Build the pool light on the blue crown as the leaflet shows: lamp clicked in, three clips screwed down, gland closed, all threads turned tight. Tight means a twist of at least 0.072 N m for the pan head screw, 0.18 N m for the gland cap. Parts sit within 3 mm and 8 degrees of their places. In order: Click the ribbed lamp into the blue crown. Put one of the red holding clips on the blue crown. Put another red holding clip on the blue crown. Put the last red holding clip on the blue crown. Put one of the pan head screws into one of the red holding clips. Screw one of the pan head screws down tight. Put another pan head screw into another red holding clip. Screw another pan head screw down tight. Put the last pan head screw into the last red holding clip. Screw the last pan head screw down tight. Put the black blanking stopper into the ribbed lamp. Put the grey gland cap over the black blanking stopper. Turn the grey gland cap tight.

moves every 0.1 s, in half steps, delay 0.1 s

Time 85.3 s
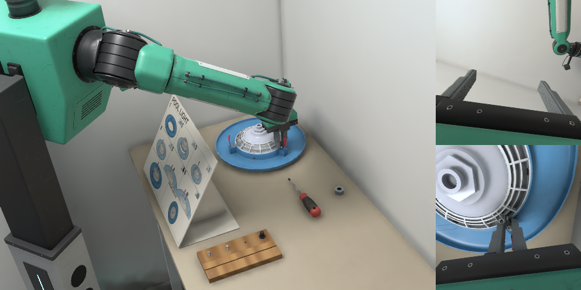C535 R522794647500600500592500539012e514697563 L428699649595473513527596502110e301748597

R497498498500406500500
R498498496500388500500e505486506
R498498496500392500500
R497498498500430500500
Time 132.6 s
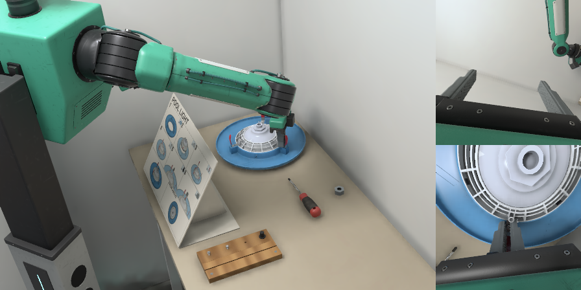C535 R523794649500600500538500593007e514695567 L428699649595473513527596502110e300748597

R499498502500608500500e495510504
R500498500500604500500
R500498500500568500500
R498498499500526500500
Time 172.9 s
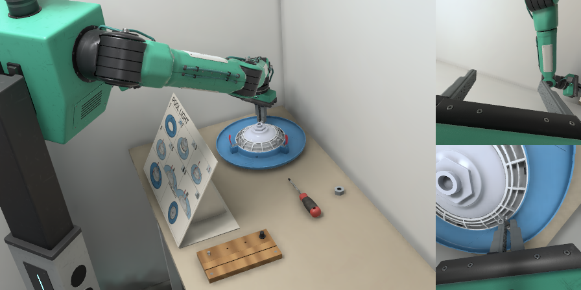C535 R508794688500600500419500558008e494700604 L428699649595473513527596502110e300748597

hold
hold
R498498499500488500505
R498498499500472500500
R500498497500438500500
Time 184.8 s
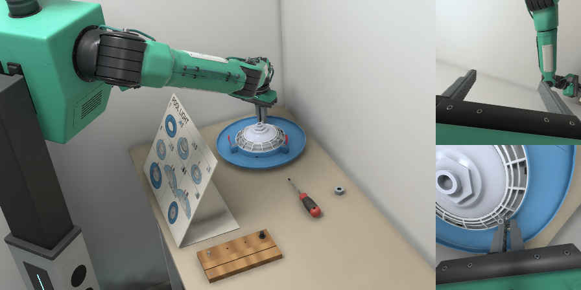C535 R508794688500600501417499556013e494700604 L428699649595473513527596502110e300748597

R500498497498404499500
R501498498500386500500e499490509
R501498498500390500500
R501496498500430500500
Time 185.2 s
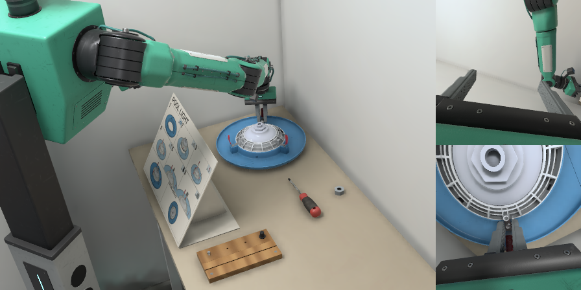C535 R509794688500600500400500499013e495699604 L428699649595473513527596502110e300748597

R497496498500474500500
hold
hold
R498498499
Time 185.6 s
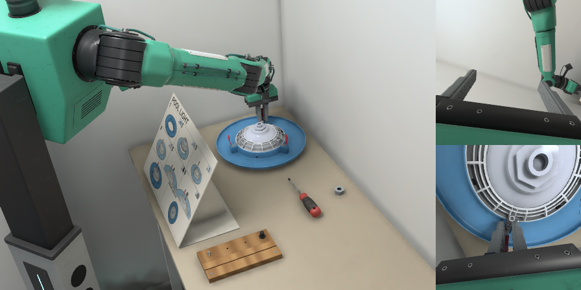C535 R509793688500600500405500468013e495698604 L428699649595473513527596502110e300748597

hold
R498498499500508500495
R497498498500520500500
R497498498500546500500
R494498498500580500500
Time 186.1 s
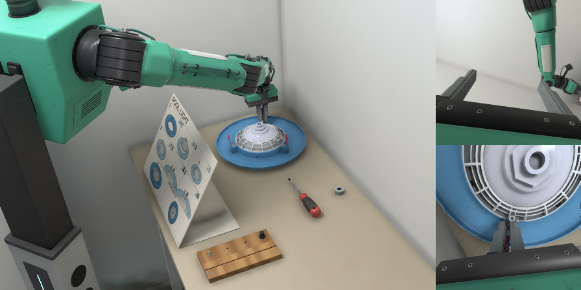C535 R509794688500600500403500475008e495698604 L428699649595473513527596502110e300748597

R494498498500604500497e496502502
R494498498500610500500
R494496498500590500500
R496496499500546500500
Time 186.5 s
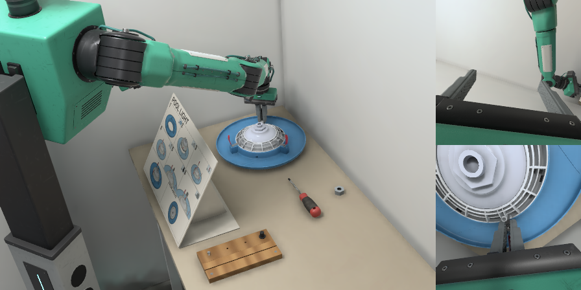C535 R509794688500600500408500540007e495699604 L428699649595473513527596502110e300748597

hold
hold
R497496498500500500500
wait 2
R497496498500490500506
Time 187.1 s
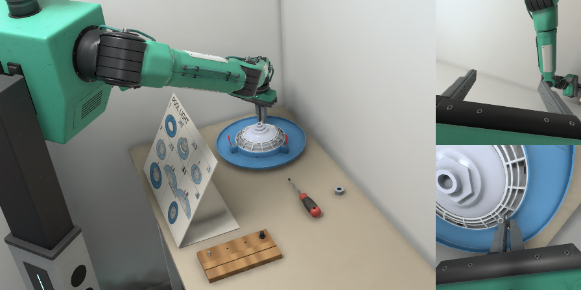C535 R508794688500600500419500558007e494700604 L428699649595473513527596502110e300748597

R497496498500474500500
R500496497500438500500
R502498497500404500500
R501498498500388500500e499492509
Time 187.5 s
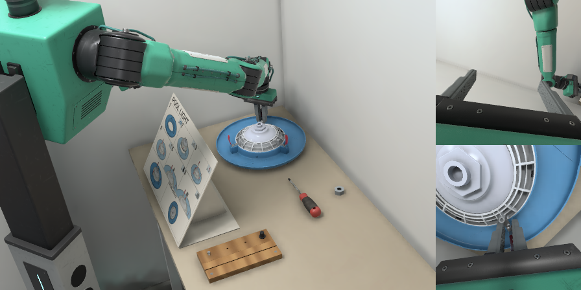C535 R508793688500600500408500539013e494699604 L428699649595473513527596502110e300748597

R501498498501392498500
R501496498501430498500
R498496499500472500500
hold
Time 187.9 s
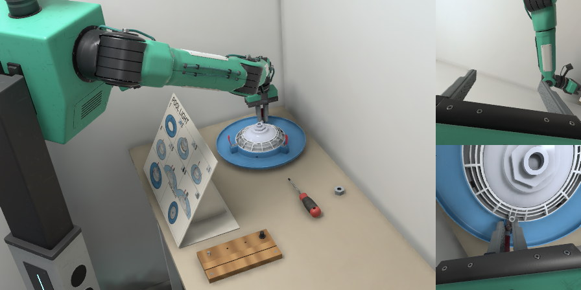C535 R509794688500600501404500470013e495698604 L428699649595473513527596502110e300748597

hold
R497498498500514500494
R497498498500532500500
R495498497500566500500
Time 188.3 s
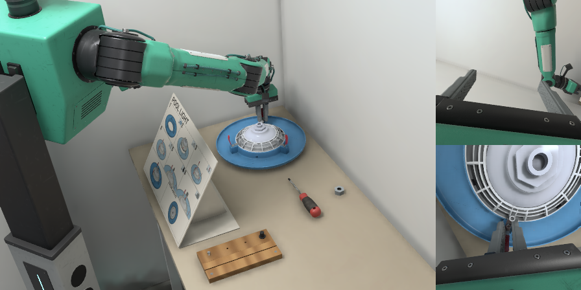C535 R509794688500600500404500472008e495698604 L428699649595473513527596502110e300748597

R494498498500594500500e495502504
R494498498500610500500
R494498501500606500500
R496498499500568500500
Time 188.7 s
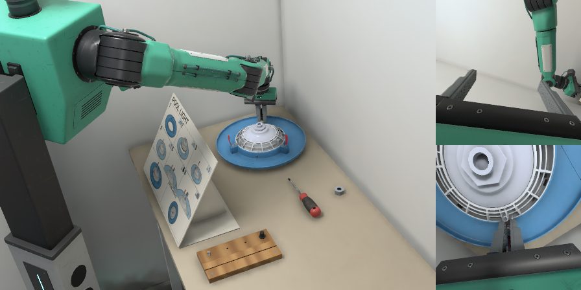C535 R508794688500600500405500532008e495699604 L428699649595473513527596502110e300748597

hold
hold
hold
hold
hold
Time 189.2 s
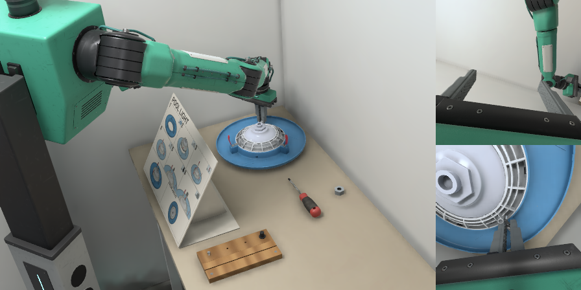C535 R508794688500600500419500558008e494700604 L428699649595473513527596502110e300748597

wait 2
R497498498500490500505
R500498497500474500500
R500498497500438500500
R501498498500404500500e499490509
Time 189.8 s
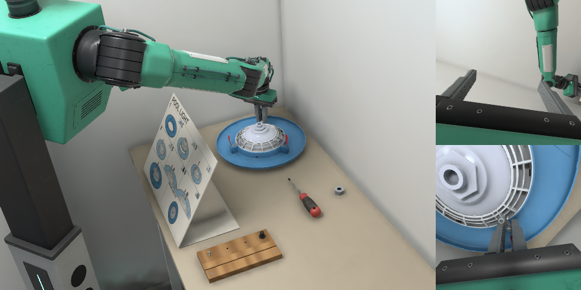C535 R508794688500600500411500546013e494700604 L428699649595473513527596502110e300748597

R501498498500388500500
R501496498501392498500
R500496497500430500500
R498496499500474500500
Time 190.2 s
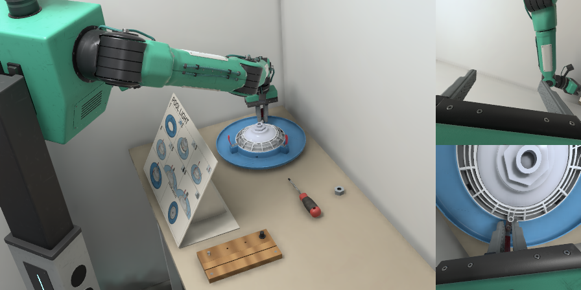C535 R509794688500600501404500473013e495699604 L428699649595473513527596502110e300748597

hold
hold
R498498499500514500495
R497498498500532500500
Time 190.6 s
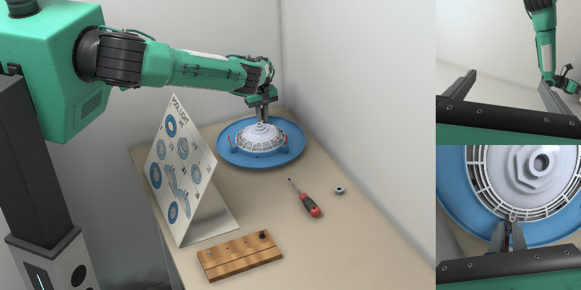C535 R509794688500600500405500469012e495698604 L428699649595473513527596502110e300748597

R497498498500566500500
R495498497500594500500e495500504
R494498498500610500497
R494498498500604500500
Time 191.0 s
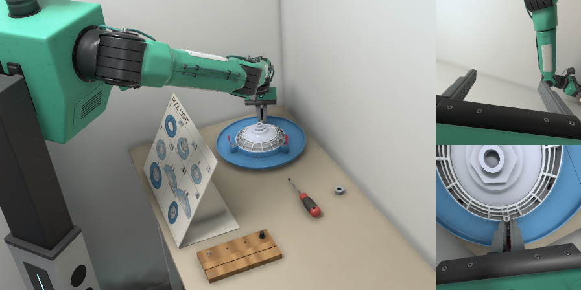C535 R509794688500600501402500521007e495699604 L428699649595473513527596502110e300748597

R496498499500568500500
R497498498500526500500
hold
hold
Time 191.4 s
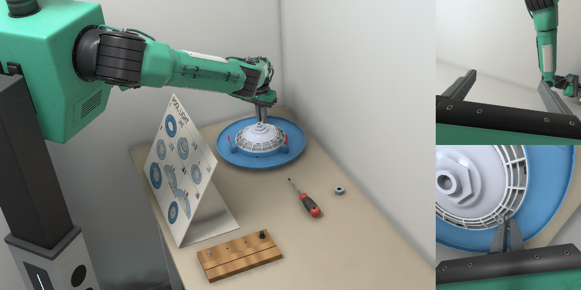C535 R508794688500600501419500558007e494700604 L428699649595473513527596502110e300748597

R497498498500490500506
R497498498500474500500
R500498497500438500500
R502496497500404500500
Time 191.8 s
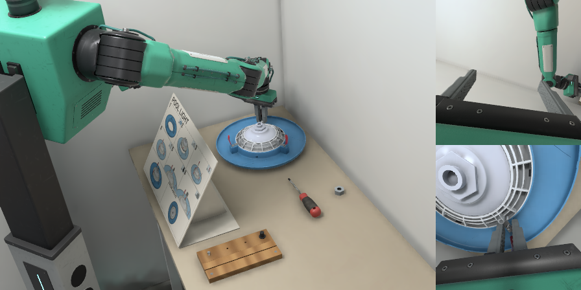C535 R508794688500600500411500547013e494700604 L428699649595473513527596502110e300748597

R504496498500386500500e500490510
R501496498500390500500
R500496500500430497500
hold
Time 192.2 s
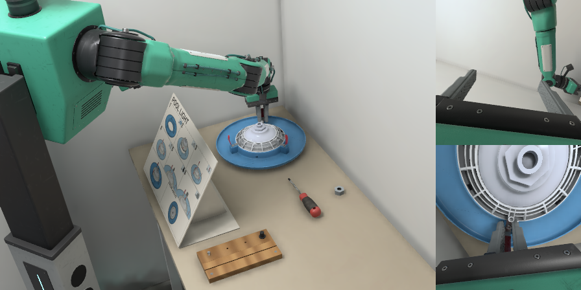C535 R509794688500600500404500473013e495698604 L428699649595473513527596502110e300748597

R497496498500496500500
hold
R498498499
hold
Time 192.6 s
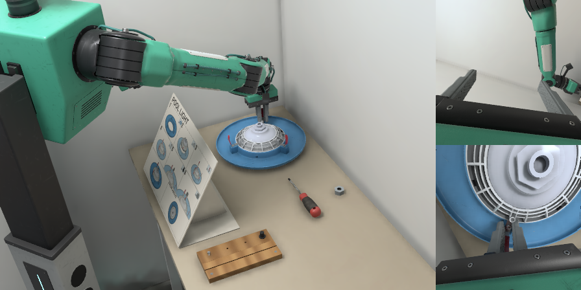C535 R509794688500600500405500468013e495698604 L428699649595473513527596502110e300748597

hold
R497496498500514500494
R497496498500532500500
R497496498500564500500
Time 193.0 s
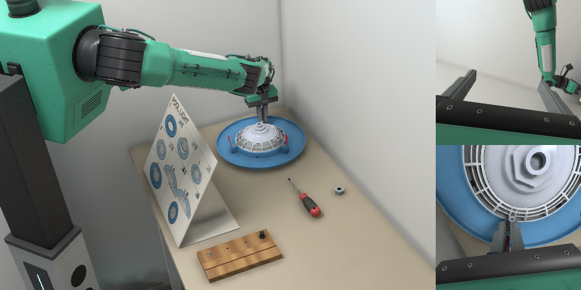C535 R509794688500600500403500475008e495698604 L428699649595473513527596502110e300748597

R495496497500594500500e496502502
R494496498500610500500
R494496498500606500500
R494496498500568500500
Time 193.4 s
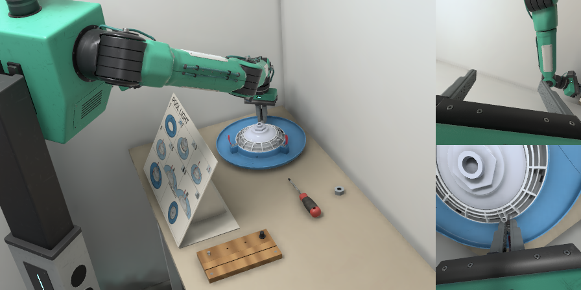C535 R509794688500600500409500541007e495699604 L428699649595473513527596502110e300748597

hold
hold
hold
R498496499500490500505
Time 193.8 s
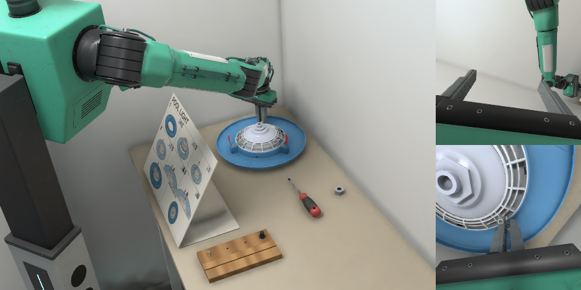C535 R508794688500600500419500558008e494700603 L428699649595473513527596502110e300748597

R498496499500474500500
R500498497500438500500
R501498496500404500500e503492507
R502498497500388500500
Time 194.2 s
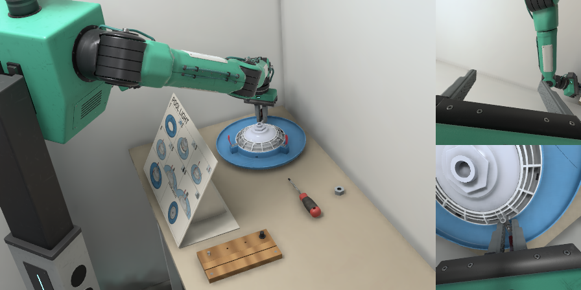C535 R508794688500600500404500530013e494700604 L428699649595473513527596502110e300748597

R503496500501392498500
R498498499500432500500
R498496499500472500500
hold
